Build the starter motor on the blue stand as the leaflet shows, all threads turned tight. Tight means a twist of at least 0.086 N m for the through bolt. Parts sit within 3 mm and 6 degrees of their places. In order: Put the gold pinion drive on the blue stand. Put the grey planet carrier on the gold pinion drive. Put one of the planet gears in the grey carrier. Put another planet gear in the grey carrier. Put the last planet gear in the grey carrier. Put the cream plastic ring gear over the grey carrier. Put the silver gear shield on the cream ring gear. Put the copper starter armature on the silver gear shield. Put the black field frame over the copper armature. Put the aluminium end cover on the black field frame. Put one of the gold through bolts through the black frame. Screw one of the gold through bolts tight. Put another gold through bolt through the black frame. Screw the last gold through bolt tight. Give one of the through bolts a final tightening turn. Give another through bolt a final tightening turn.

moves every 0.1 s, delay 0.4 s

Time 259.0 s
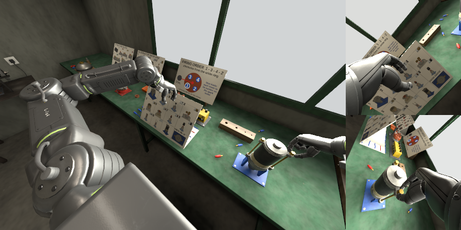C545 R617604303500600500474500597004t512527604i513550605m505537562r492533555l482533550e619548208 L496587363500600500424500436034t512484605i520438605m505437606r492466555l482467550e408552320

R500499499501568500500i502487495r500500498l500500498
R500499500501571499500t502508497m500500497r500500498l500500498
R500499499501573499500e486488548
R499499499501573498500m500500498r500500498l500500498e476475559
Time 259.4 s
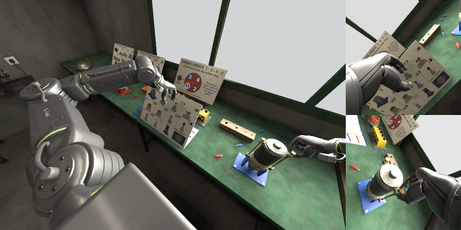C545 R617604302500600498518502598002t512530603i513551605m505537559r492533553l483533548e619543207 L496587363500600500424500436034t512484605i520438605m505437606r492466555l482467550e408552320

R499499498500573498500t502509497m500500498r500500498e464463568
R499499498499573498500e453460572
R499498498499561498500e455469561
R499497498499540498500i502488496m500501498r499501499l500501499
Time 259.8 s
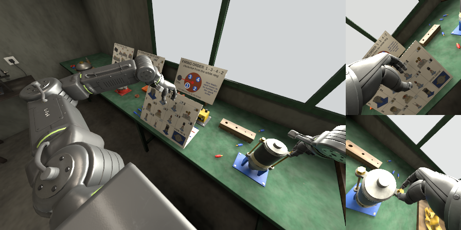C545 R617604303498600500582502558002t512529603i514550605m506537556r492533551l482533546e617538216 L496586363500600500424500436034t512484605i520438605m505437606r492466555l482467550e408552320

hold
hold
hold
Rr500501499l500501499
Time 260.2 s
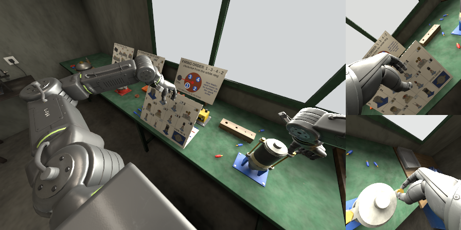C545 R617604302500600501599501486002t513529603i514550605m506537554r492533549l482533544e605527236 L496586363500600500424500436034t512484605i520438605m505437606r492466555l482467550e408552320

Rt501507498i500491497
R499499499500496500500t500502499i500497499r500501500l501500500e498497500
R499499498500489501500t500499500i501500500r500499501l500499501e499493496
R500499498500470501500t500498500i501501500
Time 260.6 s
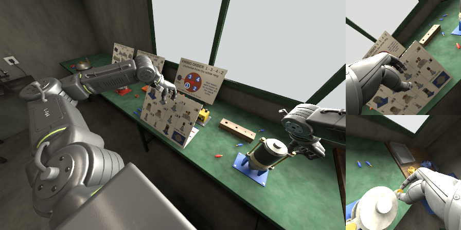C545 R617604302500600500597500476003t513529604i514550605m506538552r491534548l482534543e601525240 L496586363500600500424500436034t512484605i520438605m505437606r492466555l482467550e408552320

R500499498500451501500t500498500i500501500
R500500498500436501500t500498500i500501499e535513447
R499500498501429501500t500499500e544533435
R500500498501427500500e543545431
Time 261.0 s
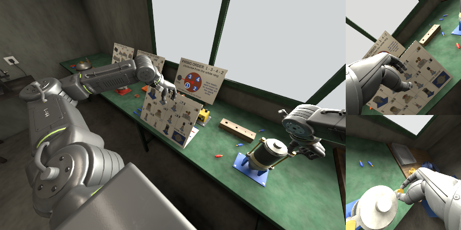C545 R617604303500600500598500483004t513528603i514552606m506538552r492534548l482534543e601524240 L496586363500600500424500436034t512484605i520438605m505437606r492466555l482467550e408552320

R501499498502427500500
R501499497501430500500
R501498498502433500500
R501498499502436500500
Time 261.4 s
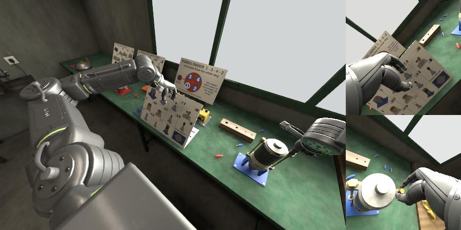C545 R617604303499600499592502539007t513526603i514554605m506538552r492534548l481534544e610525227 L496586363500600500424500436034t512484605i520438605m505437606r492466555l482467550e409552320

R501498500502438501500i500498500e508538489
R502498500502444501500
R501499499502461502500t500499500i499501500m500499503r500500502l501500501
Rt500499501m500499505r500500503l501499503
